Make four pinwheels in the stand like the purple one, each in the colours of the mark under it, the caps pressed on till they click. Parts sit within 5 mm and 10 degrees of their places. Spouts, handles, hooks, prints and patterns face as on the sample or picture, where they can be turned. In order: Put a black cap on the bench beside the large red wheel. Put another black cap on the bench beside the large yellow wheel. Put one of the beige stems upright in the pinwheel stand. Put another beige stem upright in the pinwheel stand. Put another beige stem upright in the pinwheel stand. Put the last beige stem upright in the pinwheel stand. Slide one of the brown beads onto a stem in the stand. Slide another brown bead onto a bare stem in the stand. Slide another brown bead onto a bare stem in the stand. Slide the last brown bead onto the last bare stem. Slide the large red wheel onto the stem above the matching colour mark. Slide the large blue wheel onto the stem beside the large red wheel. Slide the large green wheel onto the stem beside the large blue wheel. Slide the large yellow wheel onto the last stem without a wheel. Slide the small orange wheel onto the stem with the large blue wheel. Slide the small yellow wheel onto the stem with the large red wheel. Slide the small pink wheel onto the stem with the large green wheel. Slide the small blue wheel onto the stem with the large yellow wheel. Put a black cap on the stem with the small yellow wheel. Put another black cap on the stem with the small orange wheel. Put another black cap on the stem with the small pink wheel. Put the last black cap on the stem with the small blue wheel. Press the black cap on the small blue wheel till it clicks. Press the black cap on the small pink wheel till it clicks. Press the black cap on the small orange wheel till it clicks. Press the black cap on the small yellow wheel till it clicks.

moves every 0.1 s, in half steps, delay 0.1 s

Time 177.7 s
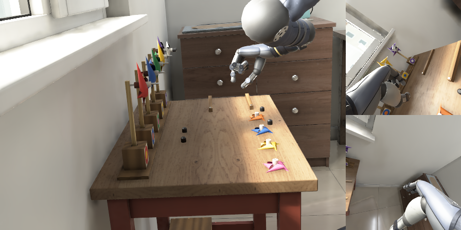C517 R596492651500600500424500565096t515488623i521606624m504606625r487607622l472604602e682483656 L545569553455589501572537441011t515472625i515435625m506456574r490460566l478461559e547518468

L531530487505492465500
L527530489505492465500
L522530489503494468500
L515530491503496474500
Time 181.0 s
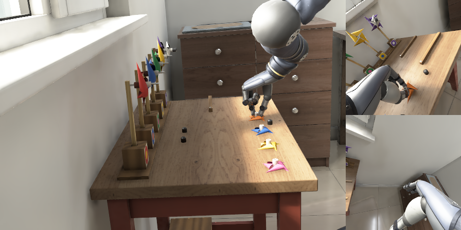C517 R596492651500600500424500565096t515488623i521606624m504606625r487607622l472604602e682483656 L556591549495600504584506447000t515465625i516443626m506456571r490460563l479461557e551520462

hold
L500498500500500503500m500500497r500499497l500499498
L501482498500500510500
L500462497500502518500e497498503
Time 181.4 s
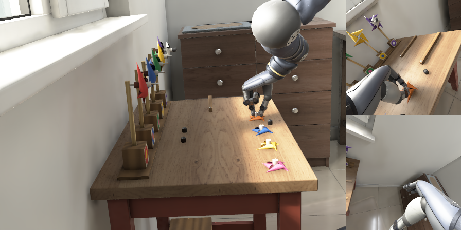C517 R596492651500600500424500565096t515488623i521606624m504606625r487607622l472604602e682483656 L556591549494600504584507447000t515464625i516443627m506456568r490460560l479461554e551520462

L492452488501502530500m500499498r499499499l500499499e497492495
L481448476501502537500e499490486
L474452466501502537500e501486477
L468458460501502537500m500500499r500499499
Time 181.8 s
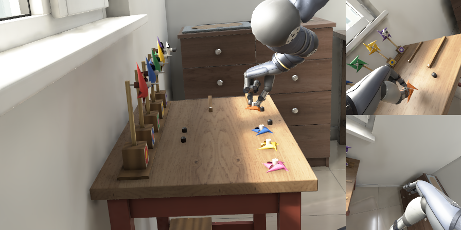C517 R596492651500600500424500565096t515488623i521606624m504606625r487607622l472604602e682483656 L554583548478597505581521446000t515464625i516443627m506455566r490459558l479459553e550519461

L463462459501502540500
L462464458501502540500
L460466454501500537500
L459466453501500537500
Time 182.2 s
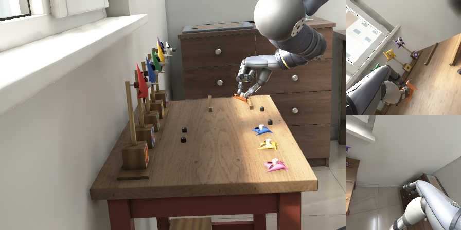C517 R596492651500600500424500565096t515488623i521606624m504606625r487607622l472604602e682483656 L544572538448585506569547445000t515464625i516443627m506455565r490458558l478459553e551515454

L456468453501502540500
L454472452501502540500e500470472
L453472451501502537500e499468476
L451472452501502537500
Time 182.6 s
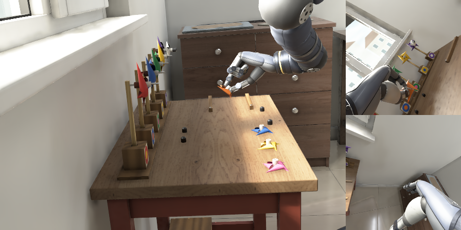C517 R596492651500600500424500565096t515488623i521606624m504606625r487607622l472604602e682483656 L534564527425566507552565445000t515464625i516443627m506455564r490458558l478459553e552509446

L453472451502502538500
L453472451502500538500
L451474452499500538500
L449474455499502538500
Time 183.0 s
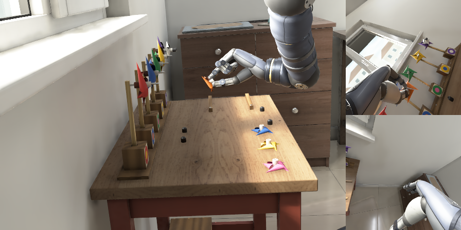C517 R596492651500600500424500565096t515488623i521606624m504606625r487607622l472604602e682483656 L522557517410542509531578445000t515464625i516443627m506455564r490458558l478459553e552503441

L448476457502502538500
L448478457502500538500
L448480462499500536500
L449484474500500531500
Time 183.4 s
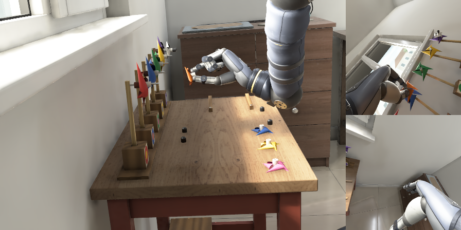C517 R596492651500600500424500565096t515488623i521606624m504606625r487607622l472604602e682483656 L511550507402514511507584446000t515464625i516443627m506455564r490458558l478459553e553501439

L459492487501500524500
L471500497500500516500t502490497e492514519
L486500501501500508500
hold
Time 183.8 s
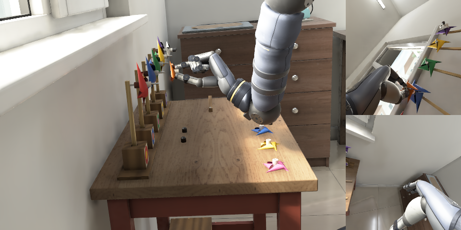C517 R596492651500600500424500565096t515488623i521606624m504606625r487607622l472604602e682483656 L502548503401496511490583446000t515464625i516443627m506455564r490458558l478459553e552503442

hold
hold
L492500501500500497500
L483500502499500494500
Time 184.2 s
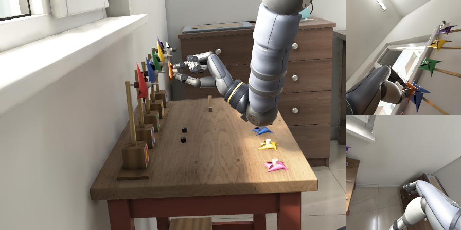C517 R596492651500600500424500565096t515488623i521606624m504606625r487607622l472604602e682483656 L501547504401494511489584446000t516464625i516443627m506455564r490458558l478459553e552503442

L480500502
L480498502
L475498502
L472500503
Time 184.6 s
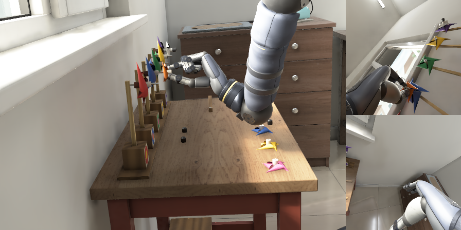C517 R596492651500600500424500565096t515488623i521606624m504606625r487607622l472604602e682483656 L497547504401497511491584446000t516464625i516443627m506455564r490458558l478459553e551502442

L475500502
L480500502
L489500501
hold
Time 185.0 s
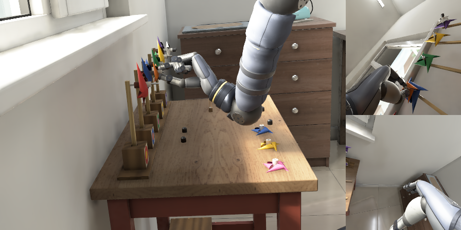C517 R596492651500600500424500565096t515488623i521606624m504606625r487607622l472604602e682483656 L492547505401497511491584446000t516464625i516443627m506455564r490458558l478459553e550503443

hold
hold
hold
hold
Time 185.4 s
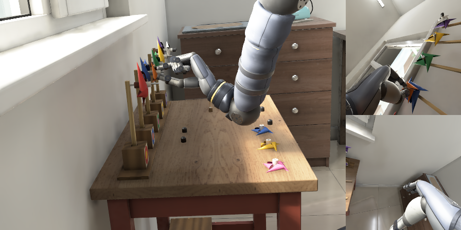C517 R596492651500600500424500565096t515488623i521606624m504606625r487607622l472604602e682483656 L491547505401497511491584446000t516464625i516443627m506455564r490458558l478459553e550503444

Lt500495499i500505499
Lt500499500i500501500
Lt500502500i500499500
Lt500503500i500497500
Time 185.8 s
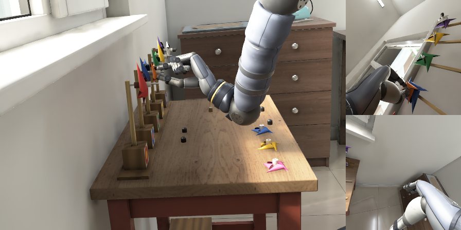C517 R596492651500600500424500565096t515488623i521606624m504606625r487607622l472604602e682483656 L491547505401497511491584446001t516465625i516442627m506455564r490458558l478459553e550503444

Lt500504499i500496499
Lt500507499i499492499m500500502r500500502l500500502
Lt500505500i499494499m500501505r500500503l500500503
Lt499502500m500500504r500501504l500501503
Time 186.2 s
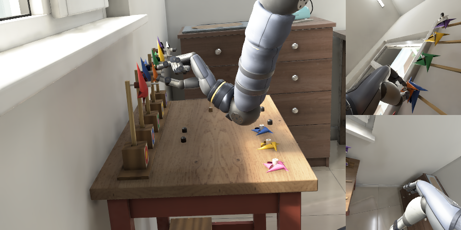C517 R596492651500600500424500565096t515488623i521606624m504606625r487607622l472604602e682483656 L491547505401497511491584446007t516469624i516438626m506455565r490458558l478459553e550503444

Li499500500m500501506r500500504l500500503
Li500501500m500500505l500500502
Lm500501504r500500502
Lm500500502r500500502l500500501
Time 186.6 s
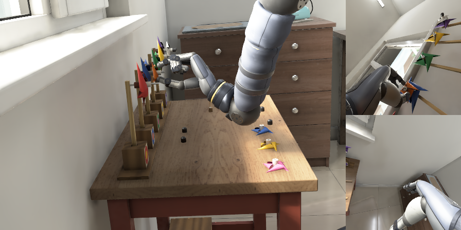C517 R596492651500600500424500565096t515488623i521606624m504606625r487607622l472604602e682483656 L491547505401497511491584446011t515471624i515435626m506456572r490458563l478459557e550503444

Lm500500501
Lm500500501r500500502
L517500498500500497500r500501501l501500501
L544500497499500492500
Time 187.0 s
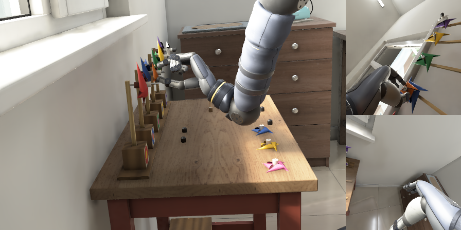C517 R596492651500600500424500565096t515488623i521606624m504606625r487607622l472604602e682483656 L491547505401497511491584446010t515471624i515435626m507457574r490458565l478459558e550503444

L565502494498500480500r500501501l501501501
L577506488497502472500
L577512488497502466500
L567518488495502462500l500501501
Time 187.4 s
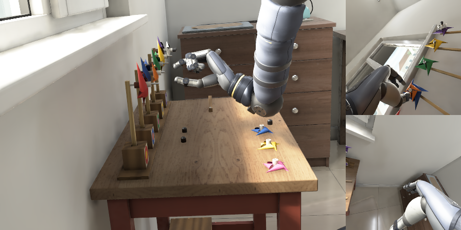C517 R596492651500600500424500565096t515488623i521606624m504606625r487607622l472604602e682483656 L504549503401511511503583445010t515471624i515435626m507457574r490460566l479460559e553498438

L559520489496502461500
L553520489498502462500
L547522490496502463500
L546522488495502462500
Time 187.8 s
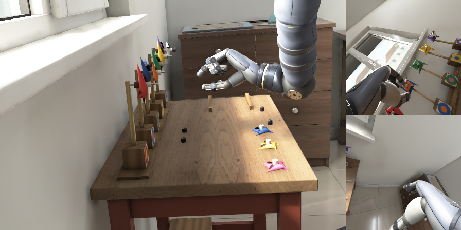C517 R596492651500600500424500565096t515488623i521606624m504606625r487607622l472604602e682483656 L518554501409539512526577442010t515471624i515435626m507457574r490460566l479461560e555491432

L546522488495502462500
L543522489498502462500
L540522489498500462500
L540524489495500462500
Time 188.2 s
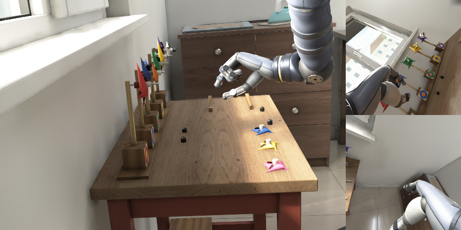C517 R596492651500600500424500565096t515488623i521606624m504606625r487607622l472604602e682483656 L527559498422561511543567439010t515471624i515435626m507457574r490460566l478461560e557484429

L540524489495502462500
L540524489498502462500
L539526491498502462500
L536528491495502462500
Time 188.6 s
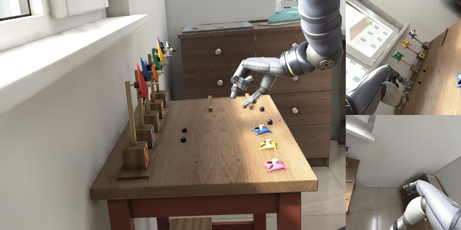C517 R596492651500600500424500565096t515488623i521606624m504606625r487607622l472604602e682483656 L538566496445583509562548437010t515471624i515435626m507457574r490460566l478461560e559477426

L535528490495502462500
L535530490496502461500
L532532490496502463500
L528534492495500465500
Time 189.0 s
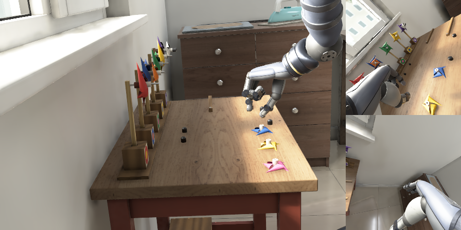C517 R596492651500600500424500565096t515488623i521606624m504606625r487607622l472604602e682483656 L547573493472596507572526435010t515471624i515435626m507457574r490460566l478461560e560472425

L518532494496500471500
L507528498499502479500
L503518500500500487500
L501508498
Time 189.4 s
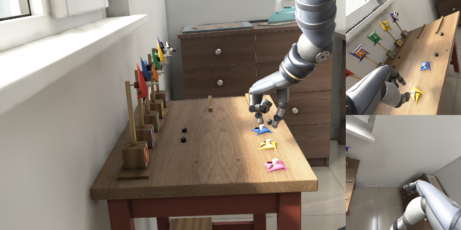C517 R596492651500600500424500565096t515488623i521606624m504606625r487607622l472604602e682483656 L552580492493600505575508434010t515471624i515435626m507457574r490460566l478461560e560471425

hold
hold
hold
hold
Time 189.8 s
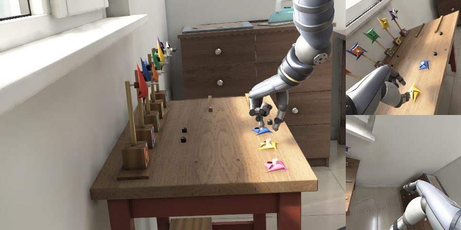C517 R596492651500600500424500565096t515488623i521606624m504606625r487607622l472604602e682483656 L552581492496600505575506435010t515471624i515435626m507457574r490460566l478461560e560472425

L500502500
L502514501499502502500
L502528501499504502500
L500534500
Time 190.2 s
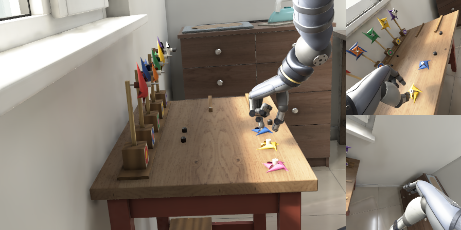C517 R596492651500600500424500565096t515488623i521606624m504606625r487607622l472604602e682483656 L552583492495600504575506434010t515471624i515435626m507457574r490460566l478461560e559473426

L500534500500502500500
L500530500
L500522500
L500510500
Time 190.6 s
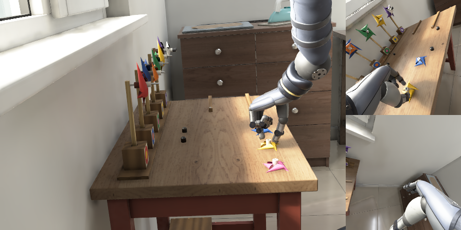C517 R596492651500600500424500565096t515488623i521606624m504606625r487607622l472604602e682483656 L552590492495600504574506433010t515471624i515435626m507457574r490460566l478461560e558479427

hold
hold
Lt500495500i500506500
hold
Lt500495500i500506500
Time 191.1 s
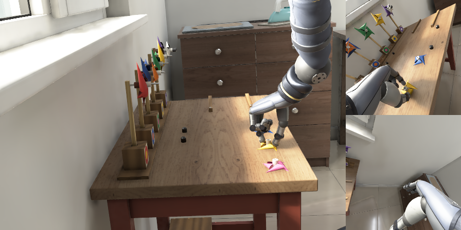C517 R596492651500600500424500565096t515488623i521606624m504606625r487607622l472604602e682483656 L552591492495600504574507433009t515470624i515436626m507457574r490460566l478461560e558481428

Lt500495500i501507500
Lt500495500i501507500
Lt500495500i500502499
Lt500498499i501505498
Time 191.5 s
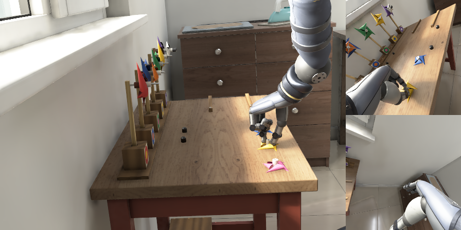C517 R596492651500600500424500565096t515488623i521606624m504606625r487607622l472604602e682483656 L552591492495600504574507433001t515466625i516442627m507457574r490460566l478461560e558480428

Lt500493498i501510497m500500499r500500499l500500499
Lt501492497i502512497m500500497r500500497l501500497
Lt501491497
Lm500500497r500500497l501499497
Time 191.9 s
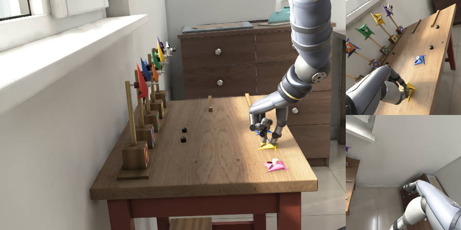C517 R596492651500600500424500565096t515488623i521606624m504606625r487607622l472604602e682483656 L552591492495600504574506433000t515465625i516443626m507457573r490460565l479461559e558480428

Lm500500497r500500497l501499497
hold
Lm500500497r500500497l500500498
hold
L501490498501500506500m500500497r500499497l500499498
L501472498500502516500
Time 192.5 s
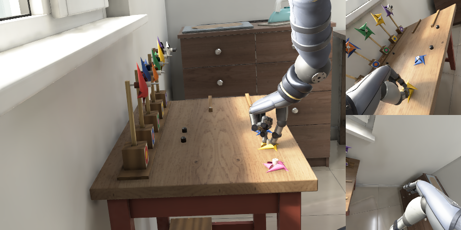C517 R596492651500600500424500565096t515488623i521606624m504606625r487607622l472604602e682483656 L552591492495600504574506433000t515465624i516443627m507457568r490460560l479460554e558480428

L495456496500502526500
L487448494500502531500m500499498r499499499l500499499
L478450489499502536500
L470456486499504538500
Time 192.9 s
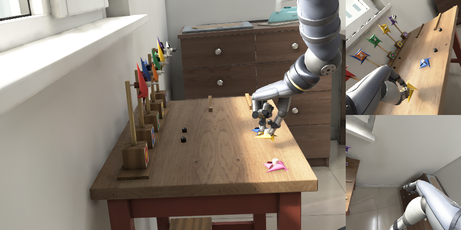C517 R596492651500600500424500565096t515488623i521606624m504606625r487607622l472604602e682483656 L550583491478597504571519432000t515465625i516444626m507456565r490459558l479459552e559477426

L466460482499504538500
L464462481499504538500
L463464482499502538500
L460466483499502538500
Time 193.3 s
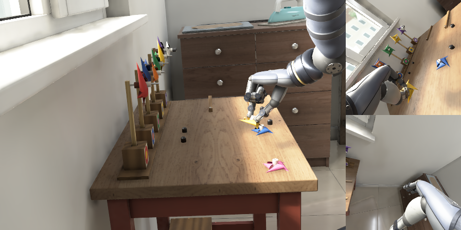C517 R596492651500600500424500565096t515488623i521606624m504606625r487607622l472604602e682483656 L543574488454589505562536430001t515465625i516444626m507455564r490458558l478458552e559474426

L458468481499504538500
L455470479499504538500
L455472479499502538500
L455472479499502538500
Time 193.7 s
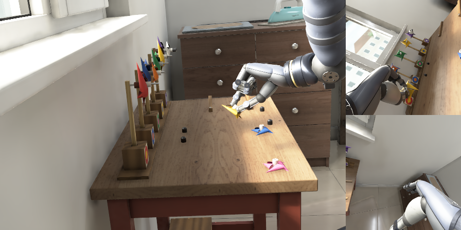C517 R596492651500600500424500565096t515488623i521606624m504606625r487607622l472604602e682483656 L532565483428569506545553428001t515465625i516444626m507455564r490458558l478458552e559475426

L454472480499504538500
L453472479499504538500
L453472479499502538500
L451474481499502538500
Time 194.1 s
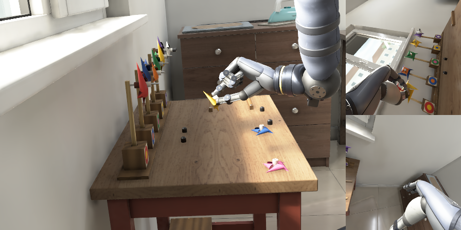C517 R596492651500600500424500565096t515488623i521606624m504606625r487607622l472604602e682483656 L521558479412546508526564427001t515465625i516444626m507455564r490458558l478458552e559477426

L450474482498502537500
L450476482498502537500
L449478484501504537500
L449482486500504534500
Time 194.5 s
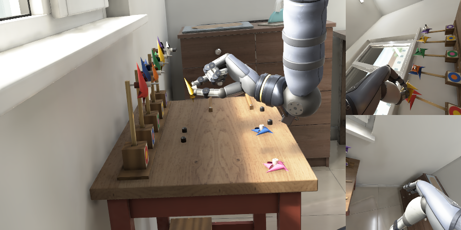C517 R596492651500600500424500565096t515488623i521606624m504606625r487607622l472604602e682483656 L510551475402519510506568426001t515465625i516444626m507455564r490458558l478458552e558482427

L455490492500502528500e488532518
L466496498499500520500
L476498501500500513500
hold
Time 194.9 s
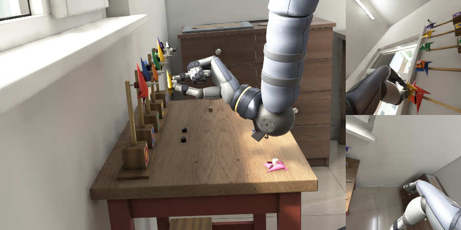C517 R596492651500600500424500565096t515488623i521606624m504606625r487607622l472604602e682483656 L501547473401499513490567427001t515465625i516444626m507455564r490458558l478458552e556488431

hold
hold
L493500502500498497500
L485500503499496494500
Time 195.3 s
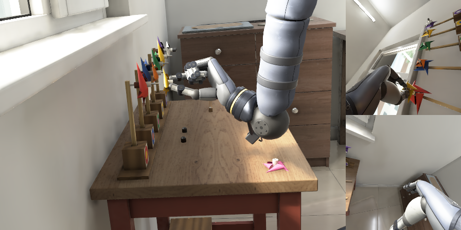C517 R596492651500600500424500565096t515488623i521606624m504606625r487607622l472604602e682483656 L499547473401495513487567427001t515465625i516444626m507455564r490458558l478458552e556489431

L480498502
L480498502
L476500501
L470500501
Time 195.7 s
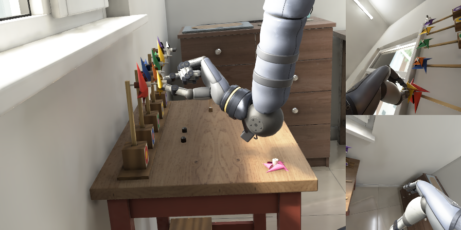C517 R596492651500600500424500565096t515488623i521606624m504606625r487607622l472604602e682483656 L495547473401497511490567426001t515465625i516444626m507455564r490458558l478458552e555488431

L472500503
L479500501
L489500501
hold
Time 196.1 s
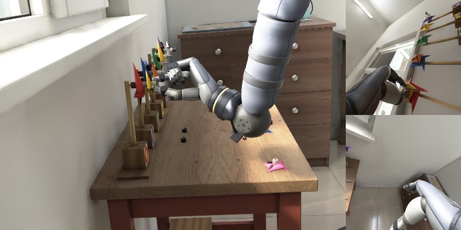C517 R596492651500600500424500565096t515488623i521606624m504606625r487607622l472604602e682483656 L489547474401497511490567427001t515465625i516444626m507455564r490458558l478458552e555490432

hold
Lt502491498i501509497r500499499
Lt502493498i501507498r500499500
Lt500498499i500502499r500499500
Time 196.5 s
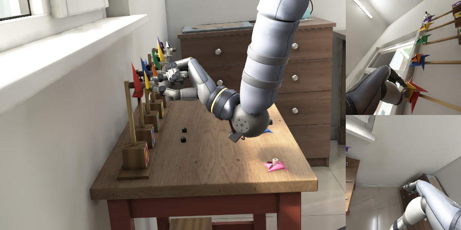C517 R596492651500600500424500565096t515488623i521606624m504606625r487607622l472604602e682483656 L489547474401497511490567427001t515465625i516444626m507455564r490458558l478458552e555490432

Lt499501500i500499500r500501500
Lt499502500i500498500
Lt500503500i500497500
Lt500504500i499496500
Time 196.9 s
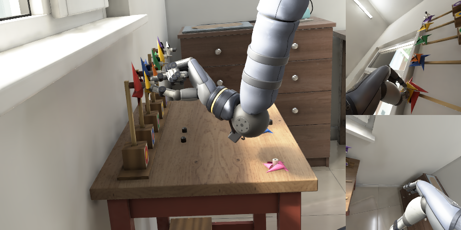C517 R596492651500600500424500565096t515488623i521606624m504606625r487607622l472604602e682483656 L488547474401498511490567426003t515467625i516442627m507455564r490459557l478458552e555490432

Lt500506500i499492499m500499503r500501502l500500502
Lt500503500i499494499m500499504r500501506l500500503
Lm500500505l500501504
Li500499500m500502507r500500504l501502505
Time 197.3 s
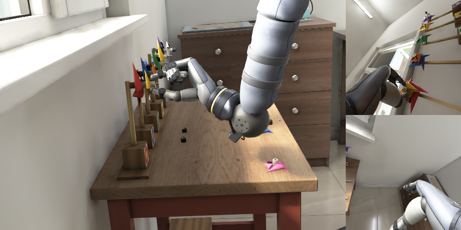C517 R596492651500600500424500565096t515488623i521606624m504606625r487607622l472604602e682483656 L488547474401497511490567426012t515472625i515436626m507455567r490460560l478459553e555490432

Lt500499500m500502505r500500502
Lm499501504r500500502l501501503
L503500500r500500502
hold
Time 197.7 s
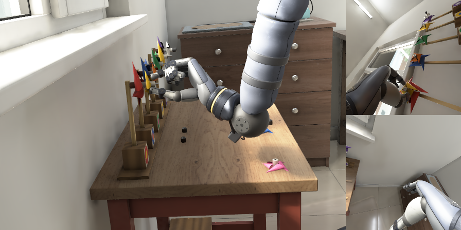C517 R596492651500600500424500565096t515488623i521606624m504606625r487607622l472604602e682483656 L488547474401497511490567426011t515471625i515435626m507457573r490460564l479461558e555490432

L506500499500500497500r500500501
L525500498501498493500
L549500497502496488500
L569502495504494480500
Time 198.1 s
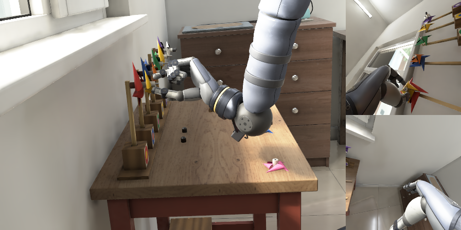C517 R596492651500600500424500565096t515488623i521606624m504606625r487607622l472604602e682483656 L491548474401500510493567427010t515471625i515435626m506457574r490460566l479461559e555488432

L577508491506494471500
L570514490507492467500
L559516491507492467500
L550518492508492465500
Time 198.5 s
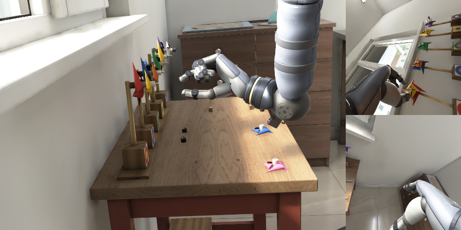C517 R596492651500600500424500565096t515488623i521606624m504606625r487607622l472604602e682483656 L505549472402517506507570429010t515471625i515435626m506457574r490460566l479461559e558481428

L547520490508492465500
L545520490505492465500
L542520490505492465500
L542520490506492464500
